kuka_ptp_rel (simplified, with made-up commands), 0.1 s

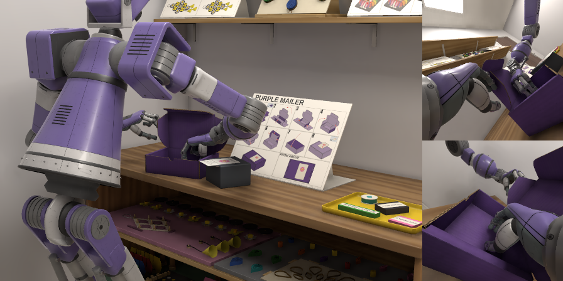R joints 76 33 -77 78 117 -49 -75, 471 -7 25, -2 30 -95, -4 95 30, 30, tips 15 24 124, 24 70 125, 7 70 125, -10 40 66. L joints 25 26 3 93 117 -65 -99, 477 151 126, 51 -69 -52, -6 57 -82, 31, tips 15 -23 125, 23 -67 125, 6 -70 126, -10 -40 66. Torso joints 467. Base. Camera -1252 -1174 524, 83 52 -19, 53 -85 0

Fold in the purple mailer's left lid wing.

R: GRIP(42.8)
L: PTP_REL {A1 -0.19, A2 -0.39, A3 -1.31, A4 1.08, A5 -0.59, A6 2.48, A7 0.05}
L: GRIP(31.9)
L: SET_index({index_x 0.9, index_y -0.9, index_z 0.4})
